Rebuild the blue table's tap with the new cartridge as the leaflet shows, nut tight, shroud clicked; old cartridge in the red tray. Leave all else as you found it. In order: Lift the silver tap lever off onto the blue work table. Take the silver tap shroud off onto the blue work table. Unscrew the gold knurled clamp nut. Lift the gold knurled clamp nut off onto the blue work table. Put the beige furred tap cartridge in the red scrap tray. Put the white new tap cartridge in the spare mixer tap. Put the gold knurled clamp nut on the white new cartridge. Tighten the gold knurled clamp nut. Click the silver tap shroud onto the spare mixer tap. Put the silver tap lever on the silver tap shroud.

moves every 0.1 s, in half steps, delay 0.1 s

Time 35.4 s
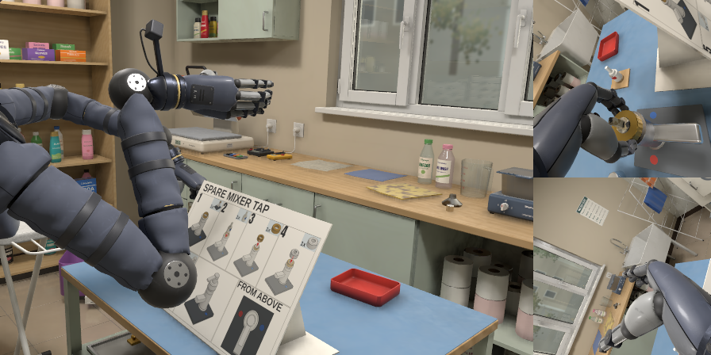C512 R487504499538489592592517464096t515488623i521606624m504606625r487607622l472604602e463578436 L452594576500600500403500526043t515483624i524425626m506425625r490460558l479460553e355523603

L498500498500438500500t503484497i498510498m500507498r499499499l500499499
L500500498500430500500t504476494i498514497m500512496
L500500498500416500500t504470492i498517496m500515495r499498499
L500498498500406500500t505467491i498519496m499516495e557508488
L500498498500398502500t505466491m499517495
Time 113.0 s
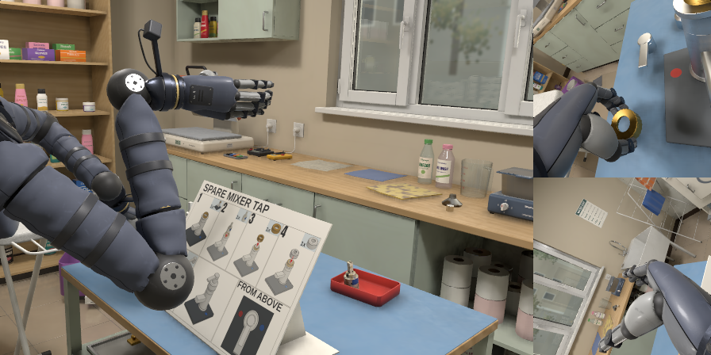C512 R487504497540489591591517462096t515488623i521606624m504606625r487607622l472604602e463579435 L414619584500600500474500403042t515481624i524423625m506423625r490459560l479460555e346542602

L549406491500446500500t500487497i499508499m500508498l500499498
L557406488500444502500t500490498i499506499m501507498r500499498l500499498e593472489
L561410488498444502500i499507499r500499498e600454482
L565410487500442500500t501483497i499509499m500510498l500499499e602432476
Re500500502 L567412487500444500500t502474494i499512498m500513497r499499499e597420468
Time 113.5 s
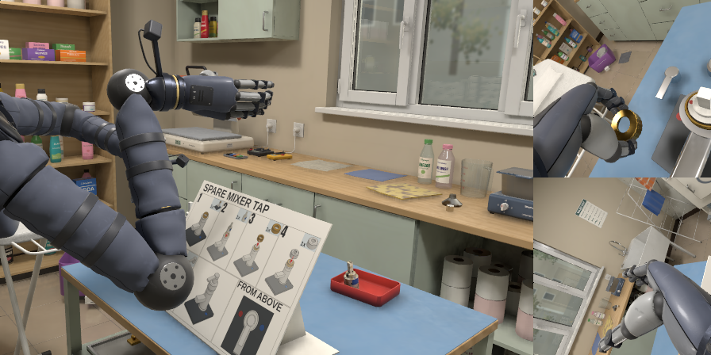C512 R488504497540489591591517462096t515488623i521606624m504606625r487607622l472604602e462579434 L426595581500600499521499402044t515483624i524423625m506423625r490458557l478459552e366535600

L565420487500448502500t502472493i498513497m499514496e589420459
L563432487500452500500i498513497e579428455
L559446488500456500500t502474494e568436452
L555460488500464500500i499512498e560446451
L549482491500470500500e552464454
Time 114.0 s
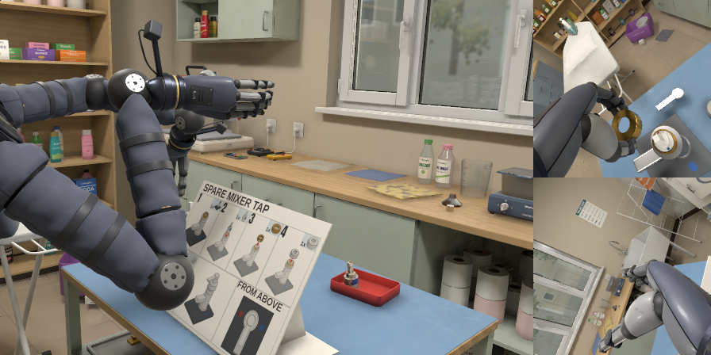C512 R488504497540489591591517462096t515488623i521606624m504606625r487607622l472604602e462579435 L443576578500600499564500423043t515482624i524424625m505424625r490458556l478458551e389515590

L537508493500474500500t502476494i499511498m501512497e543482462
L523524495500478498500t502477495e532494471
L510530499500484498500m500511497e520494481
L502524502500492500500t502478495i498510498m500511497e511496488
L500510500500496500500
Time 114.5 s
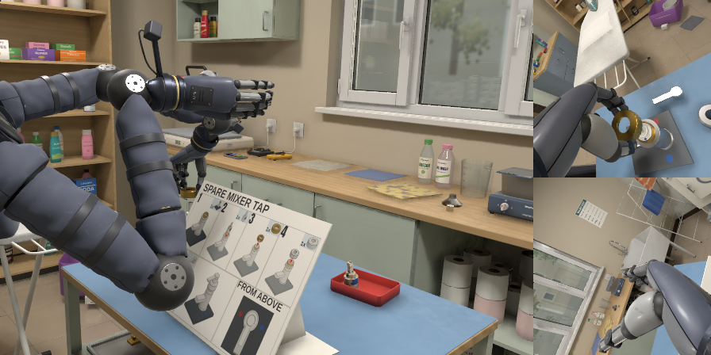C512 R488504497540489591591517462096t515488623i521606624m504606625r487607622l472604602e462579435 L452578576500600499580500440043t515482624i524424625m506424625r490458556l478458551e399510581

Lr500499499
hold
Lt501477495i499511499m500512497
L500510500
L500528498e507498493
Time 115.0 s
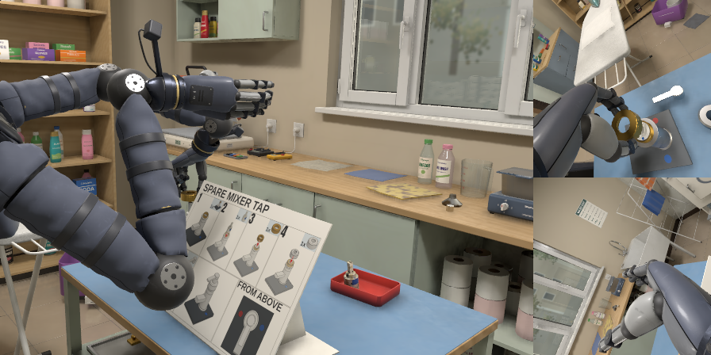C512 R488504497540489591591517462096t515488623i521606624m504606625r487607622l472604602e462579435 L452580576500600499581500441043t515482624i524424625m506424625r490457556l478458551e400510580

L500540498e511502490
L500542500e509514495
L498542500t501479496i499510498m500511497e510520497
L498538500t501480496m500510497
L500526500i499509498
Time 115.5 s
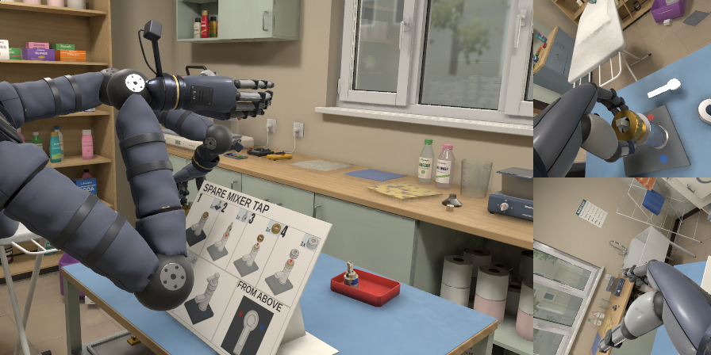C512 R488504497540489591591517462096t515488623i521606624m504606625r487607622l472604602e462579435 L452591576499600499581500441043t515482624i524424626m506424625r490457556l478458551e402512579

L500512500
hold
Lt502477495i498510498m500511497
Lt502476495i498511498m500512497
Lt503466490i498516497m500517495
Lt504462488i498518496m500519494
L498500500500510500500i498519496
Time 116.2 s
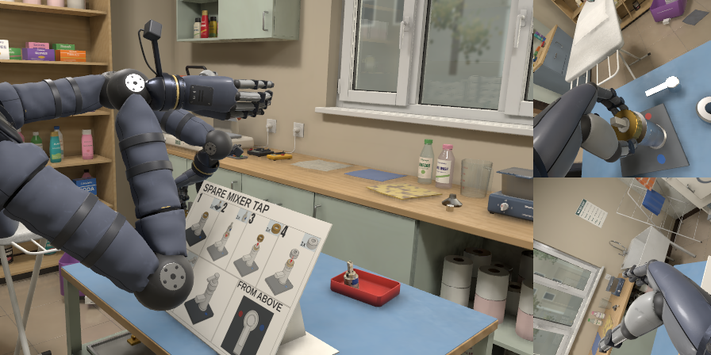C512 R488504497540489591591517462096t515488623i521606624m504606625r487607622l472604602e462579435 L452593576500600499581500441043t515482624i524424625m506424625r490457556l478458551e403514579

L500500500500528500500i498518496
L500500502500556500500t503464488m499518494
L500500502500582498500t502466490i498516497m500517495e474470518
L500500502500598498500t502468491i498515497m500515495
L500500500500604500500t502470492i498514498m500515496e447482540
